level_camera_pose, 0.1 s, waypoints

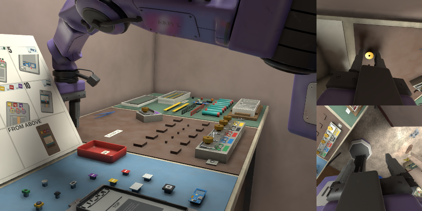R 480 -56 853, 0 100 0, 86 0 50, 94. L -246 229 769, 1 100 0, 52 -1 85, 36. Base. Camera 252, 1 21 98, 100 -3 0
R620486463500600500586500550094 L438557442501600500552499585036 B500500500

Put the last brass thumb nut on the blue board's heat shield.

L439558442500600501551499586012
